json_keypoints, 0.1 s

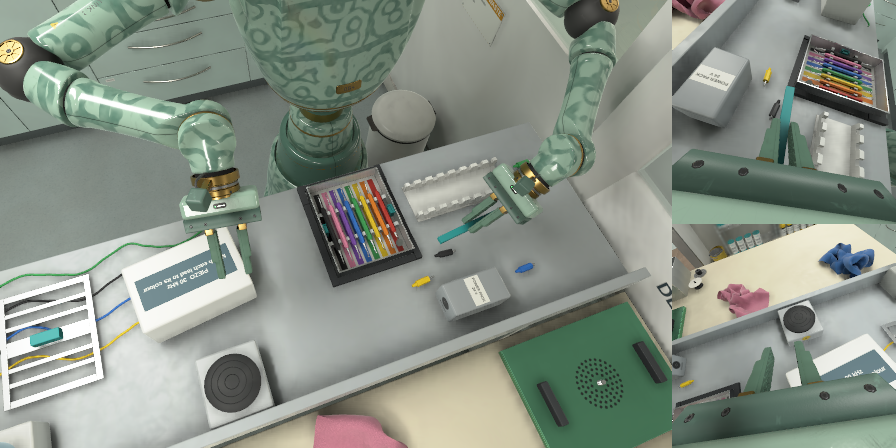R 496 -347 1078, 73 -12 -67, -16 -99 0, 30. L 522 116 952, 6 -70 -71, -100 -9 0, 13. Base. Camera 769 -328 1760, -38 21 -90, 37 93 6
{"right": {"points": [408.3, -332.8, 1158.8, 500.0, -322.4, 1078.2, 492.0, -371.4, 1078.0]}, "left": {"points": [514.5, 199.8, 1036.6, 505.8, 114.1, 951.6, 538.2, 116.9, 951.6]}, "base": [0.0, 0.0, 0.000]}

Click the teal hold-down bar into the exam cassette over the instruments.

{"right": {"points": [408.2, -332.9, 1158.8, 499.9, -322.3, 1078.2, 492.0, -371.3, 1078.0]}, "left": {"points": [491.3, 155.0, 1042.3, 486.5, 70.0, 957.2, 506.8, 71.3, 957.2]}, "base": [0.1, 0.1, 0.000]}
